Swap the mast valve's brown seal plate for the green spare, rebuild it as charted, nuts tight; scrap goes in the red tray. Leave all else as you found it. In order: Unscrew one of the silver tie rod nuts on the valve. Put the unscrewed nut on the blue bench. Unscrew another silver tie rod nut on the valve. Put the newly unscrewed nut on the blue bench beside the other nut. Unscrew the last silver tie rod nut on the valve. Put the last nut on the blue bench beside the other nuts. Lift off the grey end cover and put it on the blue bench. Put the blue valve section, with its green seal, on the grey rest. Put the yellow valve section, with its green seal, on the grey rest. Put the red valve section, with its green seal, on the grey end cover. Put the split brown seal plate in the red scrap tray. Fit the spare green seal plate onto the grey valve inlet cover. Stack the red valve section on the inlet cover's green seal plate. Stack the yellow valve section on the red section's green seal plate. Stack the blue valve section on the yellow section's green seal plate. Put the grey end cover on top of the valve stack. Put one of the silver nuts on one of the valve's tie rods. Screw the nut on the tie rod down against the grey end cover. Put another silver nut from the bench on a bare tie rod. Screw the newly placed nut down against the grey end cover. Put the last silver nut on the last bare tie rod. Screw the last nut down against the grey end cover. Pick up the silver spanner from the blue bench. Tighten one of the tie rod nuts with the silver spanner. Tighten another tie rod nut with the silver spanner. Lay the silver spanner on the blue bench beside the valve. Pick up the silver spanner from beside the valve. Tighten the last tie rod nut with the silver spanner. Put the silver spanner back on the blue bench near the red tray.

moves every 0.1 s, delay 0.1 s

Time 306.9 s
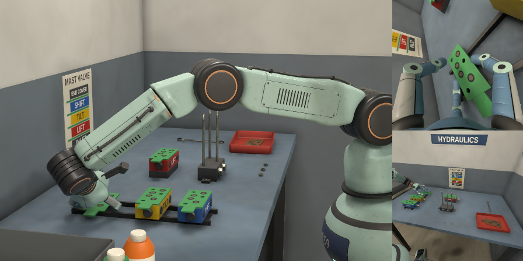C513 R442620592508550586495587450060t500465647i535518647m466518647e510547558

hold
Ri494500500m505502500
R500500500i493500499m505501500
R500496500m506500500
R500491500i493499499
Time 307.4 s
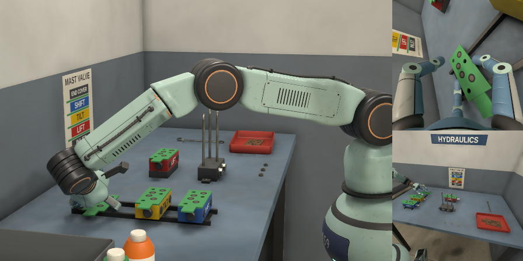C513 R441619592508550586495587450062t500464647i534520647m465520648e510546558

R500483500i493498499m507499499
R501475500i492498498m508498498
R503468503i492497498
R507463507m509497498
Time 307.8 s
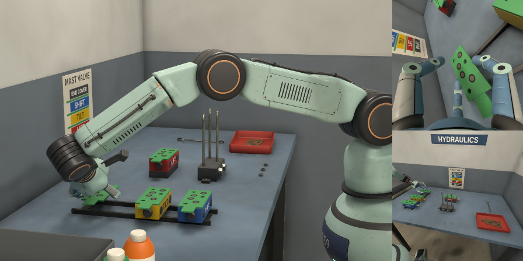C513 R442609593508550586495587450061t500464647i534520647m466521647e512539559

R514463513501501500500i491497498m509497498
R522468520m510496498
R528474526500501500500
R533478530i490497498m511496498
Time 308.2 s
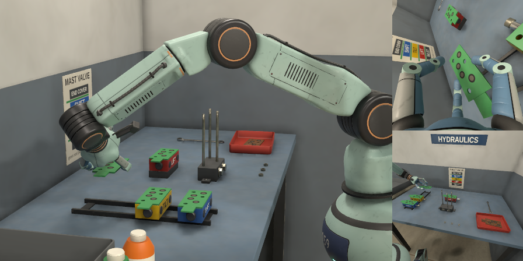C513 R451595602508550586495587451060t500464647i534519647m466519647e519521564

R535479532500501500500i490497497m511497497
R535480533i489497497
R534481532500502500500m512497497
R535480533i488498497
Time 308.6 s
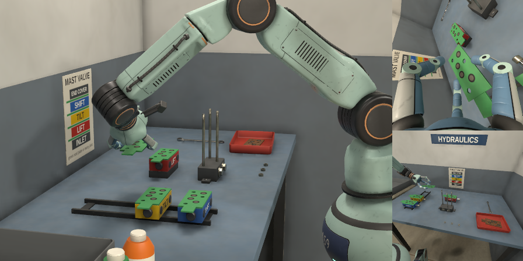C513 R466586616509550586493587451059t500464647i534518647m466518647e530504571

R535480532
R535480531500501500500m512498497
R535480532i487498497m513498497
R534481532501501500500
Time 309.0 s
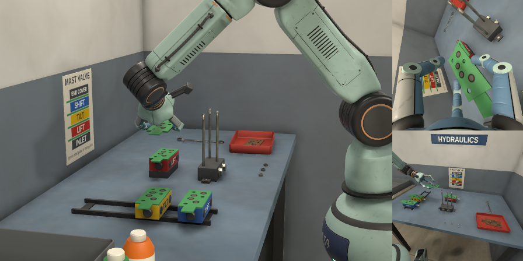C513 R482578631510550586493587451059t500464647i534518646m466518647e543492577

R532481530
R529483526500502500500i486499497m514498497
R522487520
R514492513i485499497
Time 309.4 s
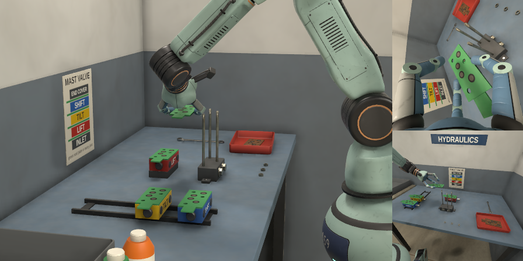C513 R494571643511549586492587451059t500464647i534518647m466518647e554485580

R506497506m515498497
Ri485498497
hold
Ri484498497m516498496
R501500501
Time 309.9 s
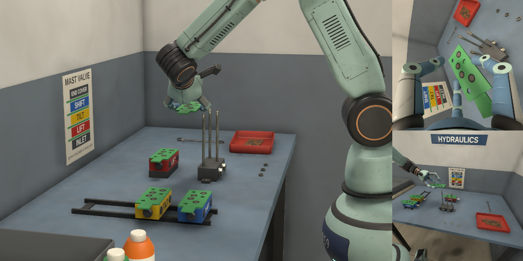C513 R496570645511549586492587451059t500464647i533519647m467518647e555485580

R506501507m517498496
R513502515i483497496
R521503524499500500500
R526505529i482497496
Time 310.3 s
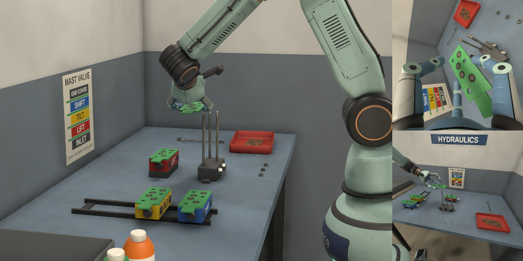C513 R499571649511549586492587451060t500464647i534519647m467519647e558483582

R526506529499500501500i482496496m517497496
R522507525m518497496
R514509515499500500500i481496495
R505510505
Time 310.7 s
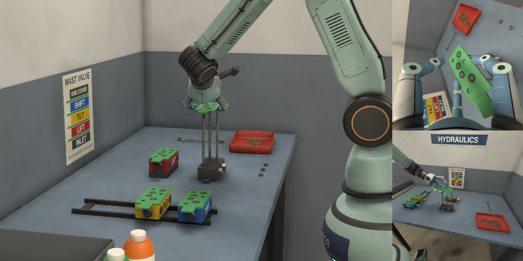C513 R510574661511551585491586450059t500463647i534519647m467519647e561482584

R500510501i480496495
R499509500
Rm519497496
Ri480496494m519497495
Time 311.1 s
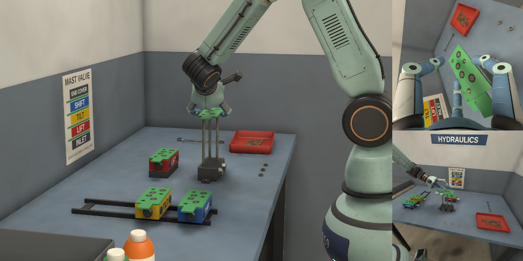C513 R510578662511551585491586450059t500464647i533519647m467519647e559483585

Rm520497495
R500500500i479496494m520496495
R500501500
R500503500500501501500i479496494m521496495
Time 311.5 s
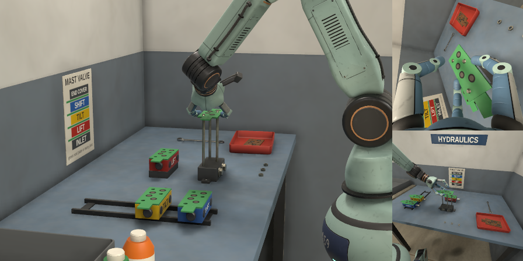C513 R510578662511551585491586450059t500463647i533519647m467519647e558483585

R500505499m521496494
R500505499
R501504500i478496494m522496494
hold
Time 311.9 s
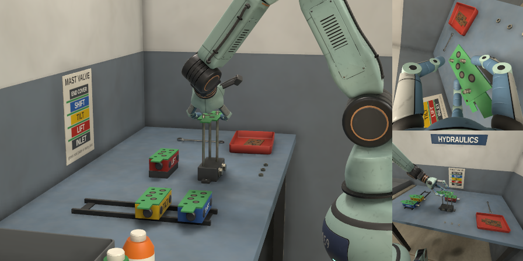C513 R510580662511551585490586450059t500463647i533519647m467519647e557484586

R500501500
Rm523496494
Ri477495493m523496493
R500500500
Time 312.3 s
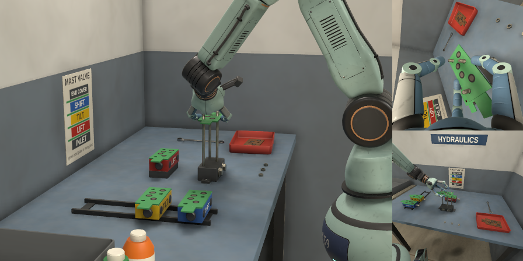C513 R510580662511551585490586450059t500463647i533519647m467519647e557484586

R500505501
R500511501499501500500m524495493
R500519501
R499523501500500500500i476496493
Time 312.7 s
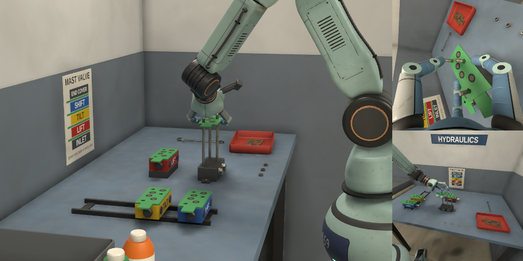C513 R510585662512552585490585449059t500463647i533518647m467519647e554486587

R500526500
R500526500
R500527501m525495493
R500527501i475496493
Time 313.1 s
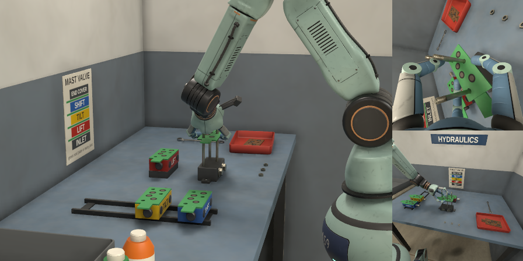C513 R510597662512552585490586449059t500463647i533518647m467519647e545491590

R500526500i475496492m525495492
R500526500
R500524500i474496492
R500520500
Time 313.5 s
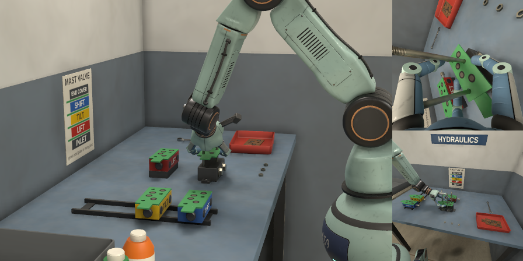C513 R510608662512552585490586449059t500463647i533518647m467518647e537498592

R500516500m526495492
R500511500
R500506500i473496492
hold
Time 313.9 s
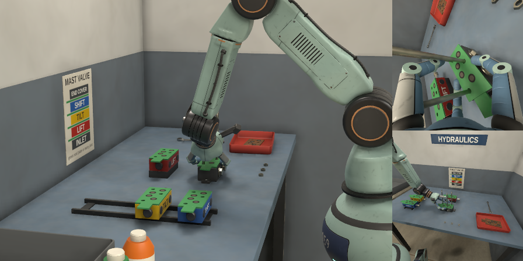C513 R510613662512552585490586449059t500463647i533518647m467518647e534501593

hold
Rt500494500i477499493m522499493
Rt500490500i481502494m518501495
Rt500492500i483503495m516502495
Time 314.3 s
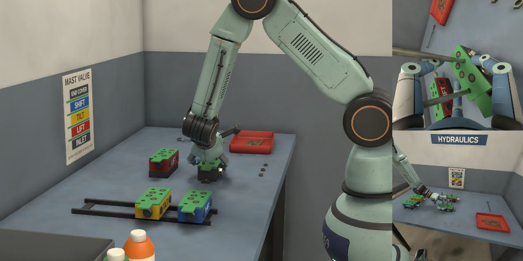C513 R510613662512552585490586449063t500458647i533518646m467520646e534501593

Ri484503495m515501495
Ri485503496m514501496
Ri486503496m512501497
Ri487504497m511502497
Ri488504498m510502498
Ri489504498m509502498
Ri490504498m508502499
Ri491504499m506502499
Ri492505499m505502500
Ri494505500m504502500
Rm503502500
Ri496504500m502502500
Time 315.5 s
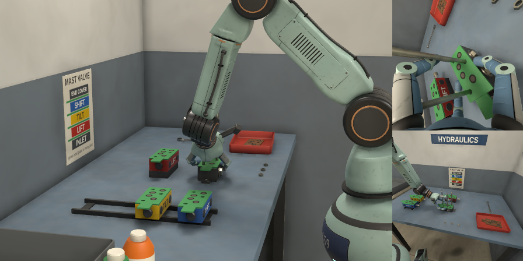C513 R510613662512552585490586449070t500454647i534525646m466522646e534501593

Ri496503499m501502500
Ri497503499m500502500
Ri498502499m499502500
Ri498502500m498502501
Ri499501500
Rm497500500
Ri500501500m497498500
Ri501500500
hold
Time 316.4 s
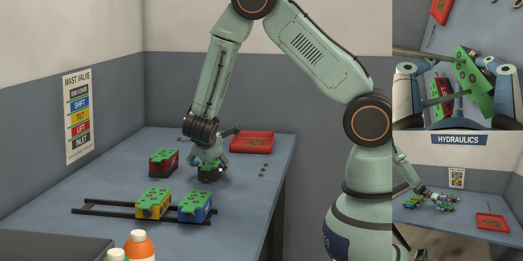C513 R510613662512552585490586449075t500454647i536527646m461523647e534501593

Ri501499501m499500500
R500499499i502498501
R499495493i503496501
R497490484i503497500
R496484474
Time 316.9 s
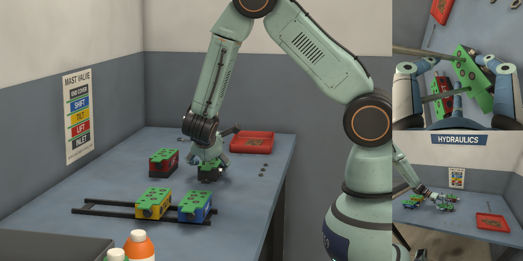C513 R509611659512552585490586449075t500454647i539523647m460523647e535500591

R495480467
R493477463
R492478464499502500500t500494500i505503500m495503500
R489481470496507501500t500484500i513508500m486508500
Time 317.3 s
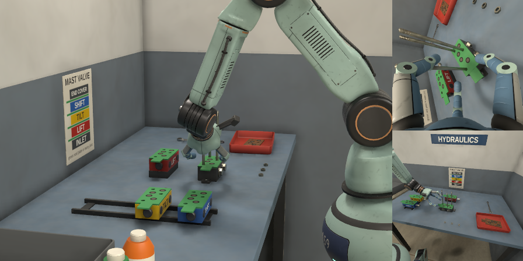C513 R507601643512552584489585449078t500453647i541524647m460524647e541494582

R485485478492513502500
R479491490488521504500
R475497500484527507500
R474502507483530509500
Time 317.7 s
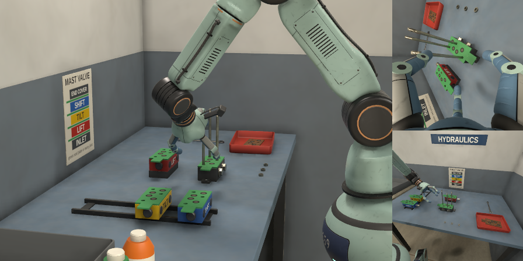C513 R499597637531567567467574441106t500439647i552531647m447531647e540495584

R474503510483532512500
R474504511484533514500
R476504511486532516500
R476504511489532518500
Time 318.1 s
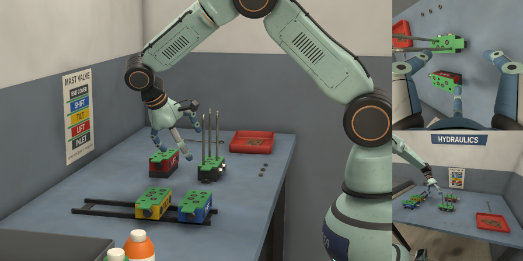C513 R488600640540587529427549452107t500438647i553531647m447531647e533502595

R476504510491532519500
R476504509493533520500
R477504510496532520500
R479505516498532521500
